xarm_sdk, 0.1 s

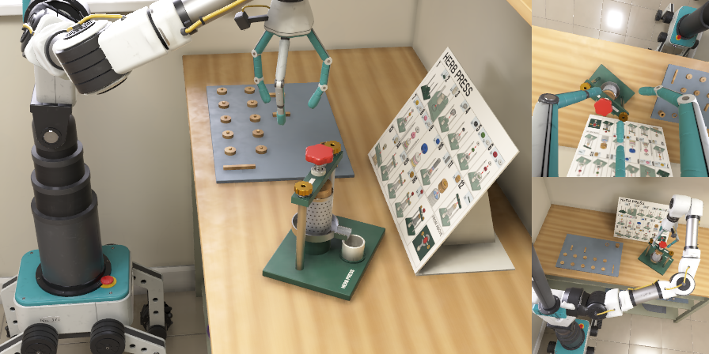R 479 -502 300, 0 0 -100, 32 95 0, 79, tips 0 -47 199, 40 23 199, -40 23 199. Base. Camera 272 -1814 1025, 11 83 -55, 99 -12 2
arm.set_servo_cartesian([478.6, -502.1, 300.3, -180.0, 0.2, 161.1])
arm.set_gripper_position(386)
arm.move_thumb(0.0, -46.6, 198.8)
arm.move_index(39.7, 22.7, 199.1)
arm.move_middle(-39.9, 23.0, 199.3)
base.move(0.0, 0.0, 0.0)

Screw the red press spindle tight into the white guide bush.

arm.set_servo_cartesian([476.9, -501.2, 300.9, -180.1, -0.1, 161.1])
arm.set_gripper_position(388)
arm.move_thumb(0.0, -46.8, 198.9)
arm.move_index(40.0, 22.8, 199.1)
arm.move_middle(-39.7, 23.5, 199.4)
base.move(-0.2, -0.2, 0.0)
